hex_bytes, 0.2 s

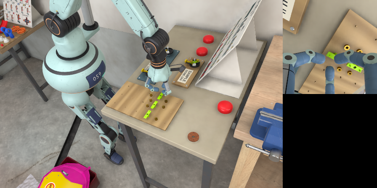R -23 711 682, -1 100 2, -53 1 -85, 20, tips 0 -18 132, 15 9 132, -16 9 132. Base. Camera 744, -11 72 68, 99 16 0

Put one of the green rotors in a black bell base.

80B800821800800800DA5800800800800800800800800800800800800
